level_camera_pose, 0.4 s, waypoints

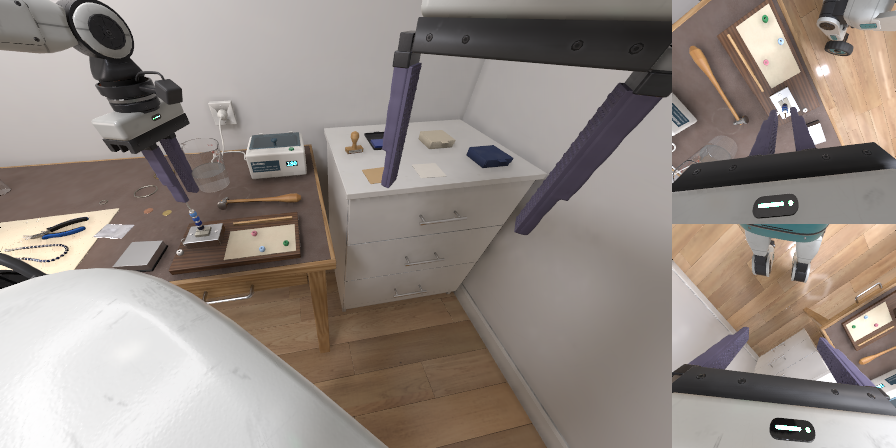R 123 142 195, 0 100 0, -83 0 55, 128. L -318 279 391, 0 100 0, -18 0 -98, 24. Camera 451, 0 69 72, 100 0 0
R531536299500600500417500555128 L420570348500600500482500402024

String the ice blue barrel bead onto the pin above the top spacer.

L451590339500600500481500402024
